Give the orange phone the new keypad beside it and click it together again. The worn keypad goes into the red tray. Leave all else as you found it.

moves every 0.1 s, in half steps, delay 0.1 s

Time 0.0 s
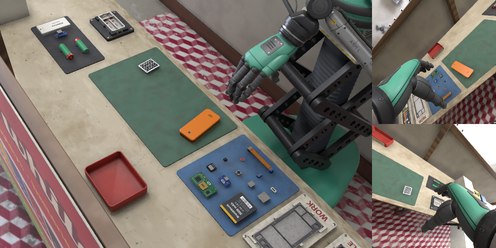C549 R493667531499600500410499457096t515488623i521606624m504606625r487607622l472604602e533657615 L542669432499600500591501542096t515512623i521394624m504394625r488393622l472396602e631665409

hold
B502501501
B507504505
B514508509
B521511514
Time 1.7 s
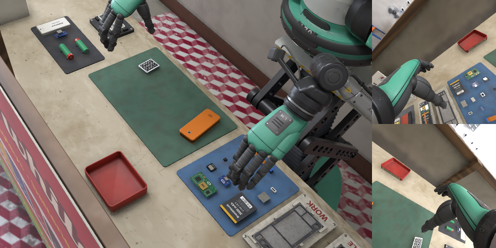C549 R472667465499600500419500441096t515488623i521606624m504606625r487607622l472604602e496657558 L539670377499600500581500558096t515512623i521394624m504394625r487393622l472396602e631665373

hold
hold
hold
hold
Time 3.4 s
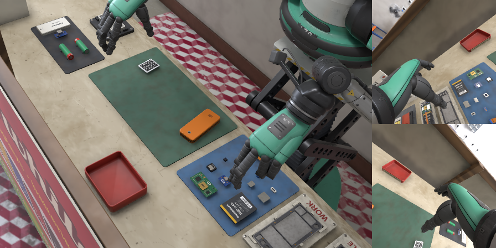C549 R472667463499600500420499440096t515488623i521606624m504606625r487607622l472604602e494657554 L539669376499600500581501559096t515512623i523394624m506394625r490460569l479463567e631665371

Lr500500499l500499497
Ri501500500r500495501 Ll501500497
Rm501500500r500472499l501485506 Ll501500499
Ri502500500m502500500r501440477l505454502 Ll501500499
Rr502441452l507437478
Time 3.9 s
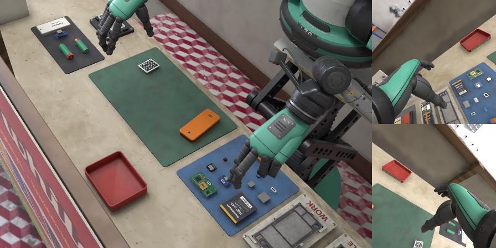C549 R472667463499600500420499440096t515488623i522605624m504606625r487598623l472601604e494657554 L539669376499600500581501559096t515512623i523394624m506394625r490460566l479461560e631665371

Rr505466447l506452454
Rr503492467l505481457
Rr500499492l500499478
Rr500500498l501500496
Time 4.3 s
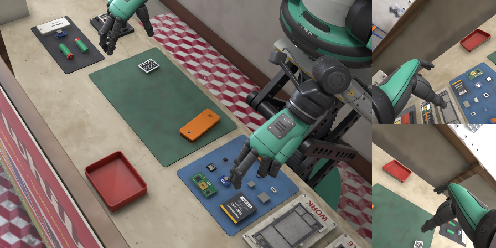C549 R472667463499600500420499440096t515488623i523606624m506606625r490540569l479537567e494657554 L539669376499600500581501559096t515512623i523394624m506394625r490460566l479461560e631665371

Rr499500498l500500497
R503502497500500497500
R509506492498498493500l500501498
R517512486495498488500
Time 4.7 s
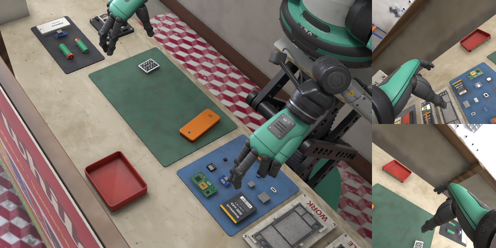C549 R472667463500600500420500440096t515488623i523606624m506606625r490540567l479538560e494657554 L539669376499600500581501559096t515512623i523394624m506394625r490460566l479461560e631665371

R526518478491496482500e501504498
R534522471489496475500e500504497
R541524466487496469500e499508494
R550526461485496462500e499512492
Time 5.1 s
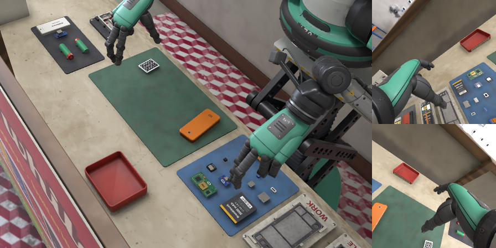C549 R477670458512599495422507438096t515488623i523606624m506606625r490540566l479539560e494658553 L539669376499600500581501559096t515512623i523394624m506394625r490460566l479461560e631664371

R559526458483498455500e501512490
R567522454483500449500e501514490
R574516452482502441500e502516488
R579510452483504433500e502518488
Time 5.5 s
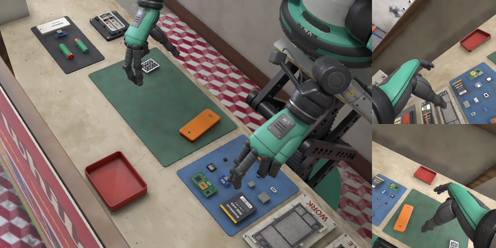C549 R491675449543589485428524435096t515488623i523606624m506606625r490540566l479539560e494661551 L539669376499600500581501559096t515512623i523394624m506394625r490460566l479461560e631665371

R581500450483508426500e503520487
R578490448484512419500e503524484
R571478450488516412500e504524485
R561470449493518406500e506526484
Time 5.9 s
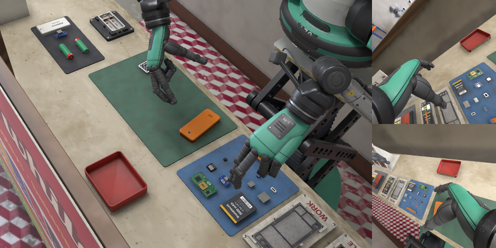C549 R509674438580554473444550434096t515488623i523606624m506606625r490540566l479539560e494665548 L539669376499600500581501559096t515512623i523394624m506394625r490460566l479461560e631665371

R544460448495522400500e506526484
R526456446500524393500e507528485
R506456445506526390500e508528484
R488458446510526388500e508528484
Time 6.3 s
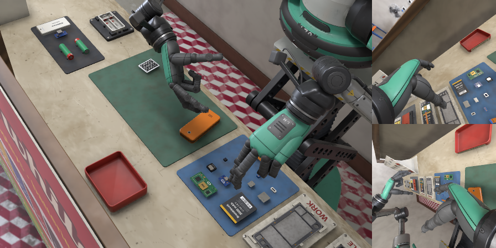C549 R519664427591489459482576438096t515488623i523606624m506606625r490540566l479539560e495671544 L539669376499600500581501559096t515512623i523394624m506394625r490460566l479461560e631665371

R471462447511526390500e508526484
R460472448513526391500e508524484
R450484448516524393500e508520484
R444506448522522393500e508520481
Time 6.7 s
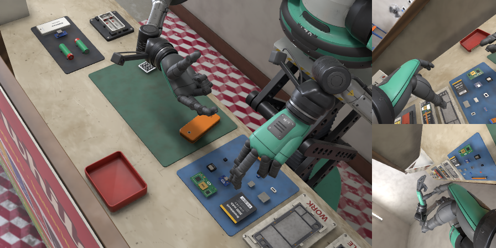C549 R513654415549434442535575444096t515488623i523606624m506606625r490540566l479539560e497676540 L539669376499600500581501559096t515512623i523394624m506394625r490460566l479461560e631665371

R441528449526522394500e508520481
R444554451532522393500e508518484
R453576453537520396500e508516481
R468586457542520400500e508514481
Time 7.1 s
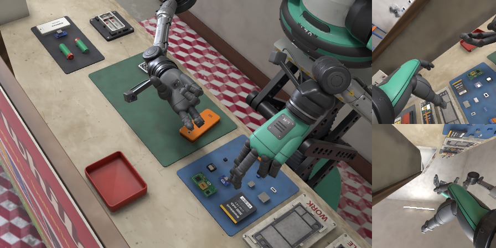C549 R498658403484434426573542446096t515488623i523606624m506606625r490540566l479539560e499680536 L539669376499600500581501559096t515512623i523394624m506394625r490460566l479461560e631665371

R487586463545520405500e505512478
R501574474549518416500e501506480
R507562488552514429500e500500482
R497550503553518437500e497494485
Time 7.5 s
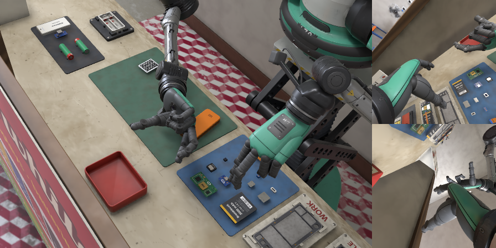C549 R493678394445487418582506444096t515488623i523606624m506606625r490540566l479539560e500682532 L539669376499600500581501559096t515512623i523394624m506394625r490460566l479461560e631665371

R495548519551516441500e495492488
R492546532552516444500e495492491
R492542540552514447500e496492492
R503534547549512450500e496492492
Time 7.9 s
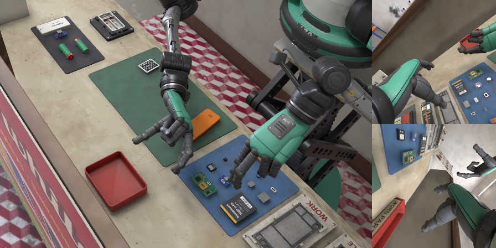C549 R491691398442542430575494434096t515488623i523606624m506606625r490540566l479539560e499681529 L539669376499600500581501559096t515512623i523394624m506394625r490460566l479461560e631665371

R516526552547508453500e495492493
R524518556544504456500e495492493
R528508557542502459500e495492493
R531500557539498462500e496492492
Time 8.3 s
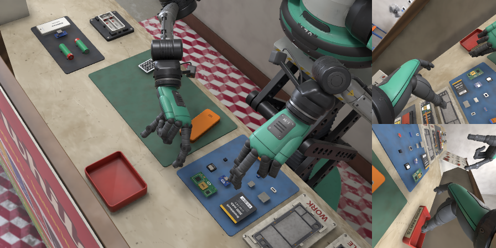C549 R494699409459579454569494428096t515488623i523606624m506606625r490540566l479539560e498679528 L539669376499600500581501559096t515512623i523394624m506394625r490460566l479461560e631665371

R532494555537496465500e496494492
R532490553533494470500e498494493
R529488550529494475500e497496495
R526484547526494478500e497494495
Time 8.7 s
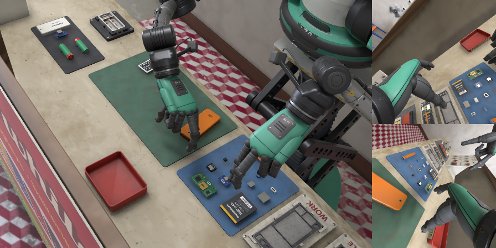C549 R502699422482596477569496428096t515488623i523606624m506606625r490540566l479539560e498678527 L539669376499600500581501559096t515512623i523394624m506394625r490460566l479461560e631665371

R519484542523494482500e498496496
R516484537519494487500e499494494
R514488530515494489500e498496496
R510490522512494492500e498498496
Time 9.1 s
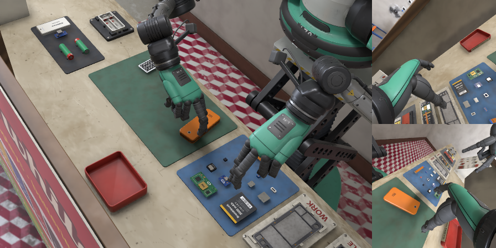C549 R507696431496600493572498430096t515488623i523606624m506606625r490540566l479539560e497677527 L539669376499600500581501559096t515512623i523394624m506394625r490460566l479461560e631665371

R506492515509496495500
R504494508505498497500
hold
hold
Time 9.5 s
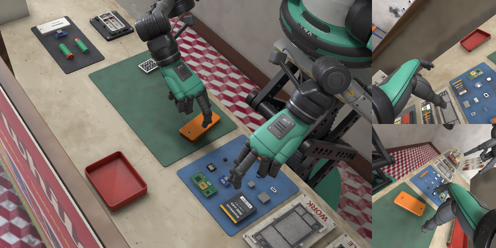C549 R509694435500600499574499433096t515488623i523606624m506606625r490540566l479539560e497677526 L539669376499600500581501559096t515512623i523394624m506394625r490460566l479461560e631665371

R500506500i500498501 L502500501500502503500i501502501
R500536500t500506501i500491501m500494500 L503500503501512511500t500494501i501509501m500506500
R500566503t500511501i500486501m500488500 L506500505503522521500t500489501i500514501m500512500
R500572503t500511501i501488500m500488500 L508500509505528528500t500489501i500512500m500512500
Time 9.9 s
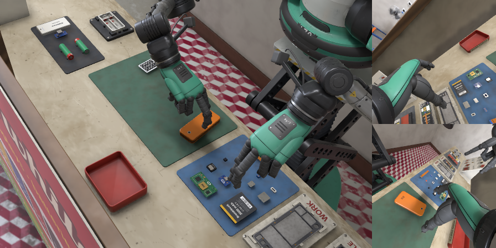C549 R508697435501600499574499433096t515489623i523602625m506605625r490540566l479539560e498678527 L539669376496600500583503556096t515511623i524398625m506395625r490460566l479461560e634665371

R502558501t500506500i501497500m500490500 L508498509505528528500t500494500i500503500m500510500
R500532500t500506500i500498500 L508498506505528528500t500494500i500502500
R500512500t500506501i500497500m500498500 L508500506505528528500t500494501i500503500m500502500
Rt500517501i499490500m500494500r500501498l500500498 L506500508505528528500t500483501i499510500m500506500r500500497l500500498e572476523
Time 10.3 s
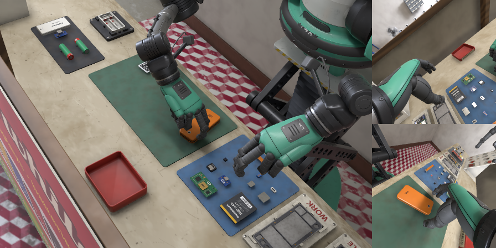C549 R509709436501600499574499433077t515500624i524592626m506591625r490540566l479539560e500682529 L540669378477597506590518539076t515500624i524408626m506409625r490460566l479461559e651662374

Rt500503500i500499500m500498500r500501500l500500499 L504500511504530529500t500497500i500501500m500502500r500500499l500501500e545522527
Rt500497499i500503500m501500500 L504502508504530529500t500503499i500498500m501500500r500500501l500500501e523564532
Rr500500501l500500501 L506504502507528529500l500500501
Ri500502500m500502500 L506502502507526529500i500498500m500498500r500500501
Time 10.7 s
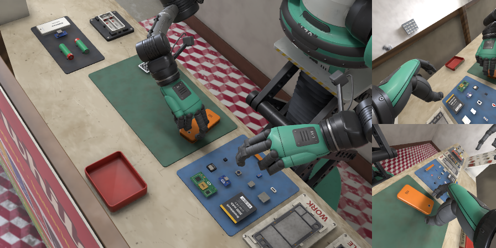C549 R509709436501600499574499433066t515508625i524588626m506589625r490541566l478539559e500682529 L541669380460590515591537520065t515492625i523412626m506412625r490460565l479461559e661665380

L506502505505528528500
L505502507504528527500
Rl501500500 L505502507504528527500
L505502507504528529500
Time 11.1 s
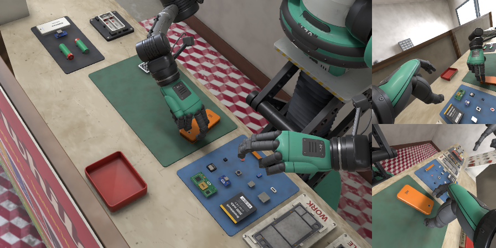C549 R509709436501600499574499433072t515503624i524590626m506590625r490540566l478539560e500682529 L542669381447580528584554504071t515497624i523410626m506410625r490460566l479461560e660680387

L505502504504530529500
L503502505504530527500
L503502505504528527500
L503502505505528528500
